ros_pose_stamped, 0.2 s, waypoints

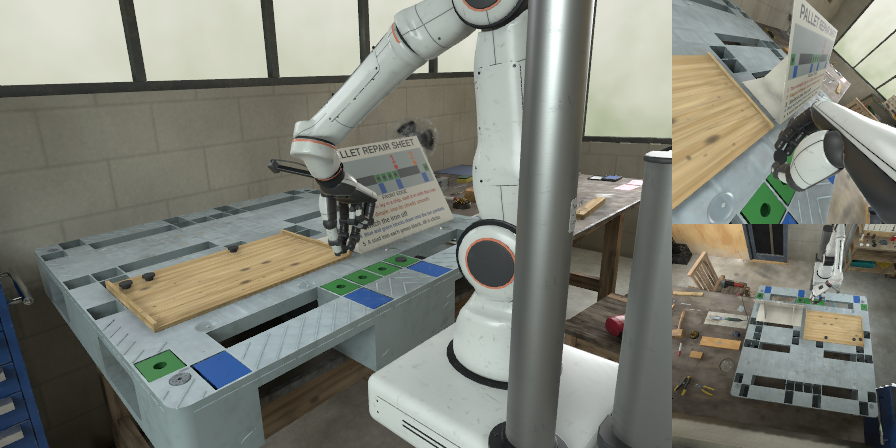R 511 -70 1051, 2 0 -100, 34 -94 1, 22, tips 22 46 176, 33 89 178, 9 88 178, -15 61 80, -31 60 72. Base. Camera -249 589 1396, 73 -62 -28, -66 -75 -6
pose: {position: {x: 0.5109, y: -0.0704, z: 1.0515}, orientation: {x: 0.985, y: 0.173, z: 0.012, w: 0.001}}
gripper: {position: 0.0216}
thumb: {thumb_x: 0.0215, thumb_y: 0.0456, thumb_z: 0.1759}
index: {index_x: 0.0333, index_y: 0.0885, index_z: 0.1777}
middle: {middle_x: 0.0088, middle_y: 0.0883, middle_z: 0.1776}
ring: {ring_x: -0.0146, ring_y: 0.0610, ring_z: 0.0796}
little: {little_x: -0.0312, little_y: 0.0595, little_z: 0.0719}
base: {forward: 0.0000, left: 0.0000, turn_left: 0.000}

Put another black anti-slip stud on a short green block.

pose: {position: {x: 0.4712, y: -0.0770, z: 1.0322}, orientation: {x: 0.989, y: 0.147, z: 0.000, w: -0.001}}
gripper: {position: 0.0069}
thumb: {thumb_x: 0.0225, thumb_y: 0.0549, thumb_z: 0.1737}
index: {index_x: 0.0324, index_y: 0.0834, index_z: 0.1766}
middle: {middle_x: 0.0088, middle_y: 0.0841, middle_z: 0.1761}
ring: {ring_x: -0.0150, ring_y: 0.0615, ring_z: 0.0794}
little: {little_x: -0.0305, little_y: 0.0595, little_z: 0.0718}
base: {forward: 0.0001, left: -0.0001, turn_left: 0.000}
